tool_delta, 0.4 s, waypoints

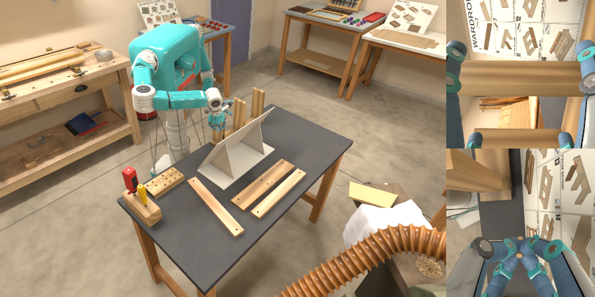R -19 828 1124, 9 96 26, -5 27 -96, 3, tips 0 -8 122, 7 0 122, 0 8 123, -9 0 123. L 46 921 1412, 74 -1 -67, -47 71 -53, 126, tips 0 73 123, 72 0 123, 0 -73 123, -72 0 123. Base. Camera 1033, 0 65 76, 100 -1 0

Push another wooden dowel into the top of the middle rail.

R573363478497494496497t500508495i488500493m500487492r513500492 L500500500t500500500i500500500m500500500r500500500
